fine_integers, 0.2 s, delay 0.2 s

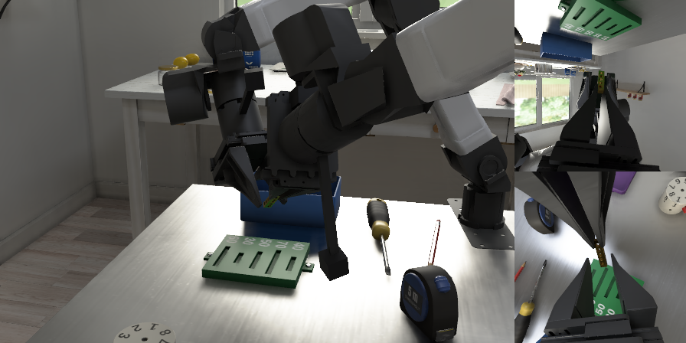R 377 -69 120, -28 58 -76, 90 44 1, 30. L 366 -41 134, 37 -79 -48, 93 35 14, 8. Camera 320 600 375, 10 -94 -32, -99 -11 0
37677,-6922,11958,-13211,-21261,-4966,2994,36615,-4106,13421,12779,16989,-5903,786

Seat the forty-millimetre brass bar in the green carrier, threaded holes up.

38075,-7164,12086,-12732,-22520,-4738,2994,36574,-4248,13195,17202,11689,-1955,0
